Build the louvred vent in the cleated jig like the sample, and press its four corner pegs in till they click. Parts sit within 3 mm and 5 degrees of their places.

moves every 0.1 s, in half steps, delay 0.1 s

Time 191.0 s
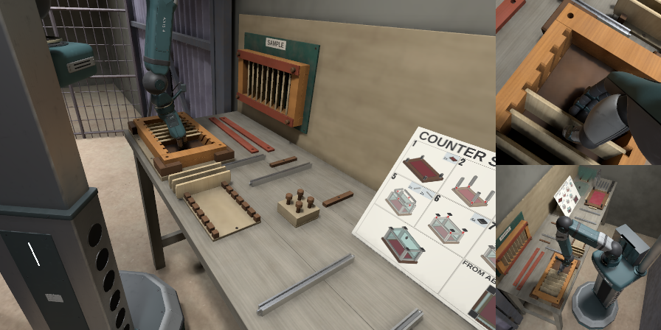C529 R441612493491574567545563436018t515531624i522563625m504564625e436468480

R522438470496498499500
R525420465497498497500
R535422449498498493500
R544438428496500491500
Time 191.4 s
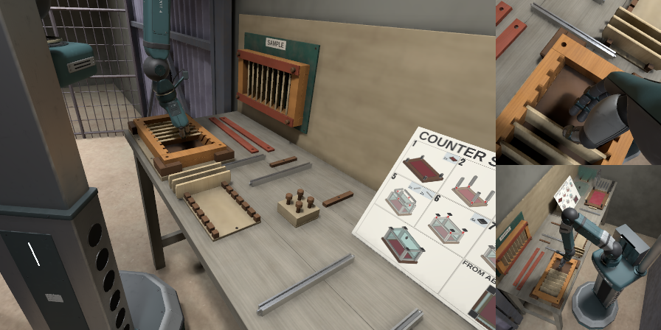C529 R446598486492576565546561435018t515531624i522563625m504564625e435456471

R550456413495500488500
R550472405493498488500
R545484400491498487500
R540492394491500487500
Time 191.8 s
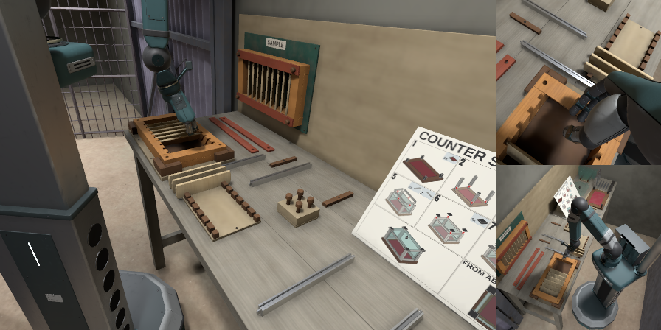C529 R456590468497579562552554434018t515531624i522563625m504564625e436446454

R537500392489500487500
R533506389487500486500
R533516391486498488500
R536522394486498490500
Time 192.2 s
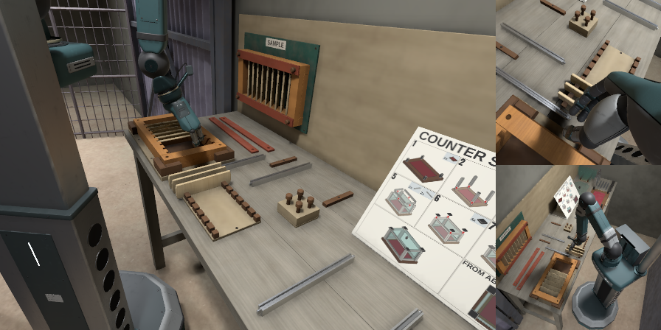C529 R463590446504583555556544430018t515531624i522563625m504564625e440446437

R536530402487498493500
R535532414487498495500
R528528435491500496500
R519520457495500497500
